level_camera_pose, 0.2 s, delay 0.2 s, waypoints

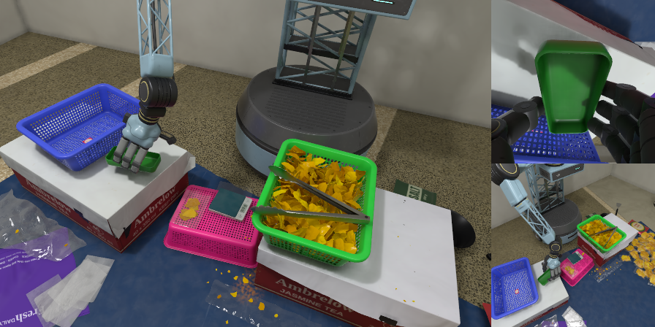R -325 752 789, -41 91 3, -19 -6 -98, 68, tips 0 -50 176, 30 41 178, 0 42 178, -30 33 179. Camera 1038, 4 70 72, 100 -6 0
R419688447459591503481494402068t500500500i500500500m500500500r500500500

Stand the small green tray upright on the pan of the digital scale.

R426686446460591497495495400053t500508499i500496499m500497499r500492498
